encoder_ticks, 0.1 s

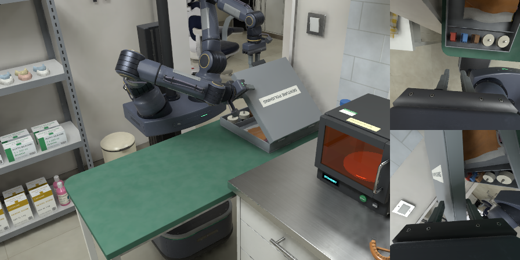R joints 12 53 42 92 26 51 -148, 434 109 220, -29 90 -32, -61 -43 -67, 51. L joints 8 -25 -8 127 -24 73 -8, 214 338 217, 0 0 -100, 3 -100 0, 27. Torso joints 533. Base. Camera 1493 -766 804, -76 44 -48, 53 84 -6
2185,2647,2530,3090,2347,2628,360,51,2142,1760,1957,3495,1778,2882,1957,27,533,0,0,2048

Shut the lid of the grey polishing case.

2161,2631,2513,3106,2305,2621,351,51,2142,1760,1957,3495,1778,2882,1957,27,533,0,0,2048
